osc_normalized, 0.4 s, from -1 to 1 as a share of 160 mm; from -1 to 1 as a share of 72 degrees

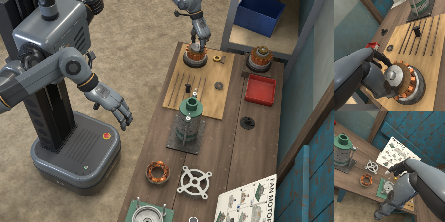R 478 -288 1184, 0 0 -100, 100 0 0, 96, tips 17 -13 122, 29 106 123, 6 107 125, -18 107 121. L 538 428 909, 0 1 -100, -86 52 0, 34, tips 16 -12 124, 27 -81 125, 6 -45 64, -14 -43 57. Base. Camera 877 -877 2143, -20 56 -80, 91 41 5

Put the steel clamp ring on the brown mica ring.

[0.000, 0.000, 0.000, 0.000, 0.000, 0.000, -1.00, 0.000, 0.000, 0.000, 0.000, 0.000, 0.000, 0.000, 0.000, 0.000, 0.000, 0.000, 0.000, 0.002, -0.006, -0.006, 0.000, 0.000, 0.000, 0.24, -0.009, 0.136, 0.021, 0.012, -0.165, 0.025, 0.000, 0.006, 0.032, -0.001, 0.007, 0.019, 0.000, 0.000, 0.000]
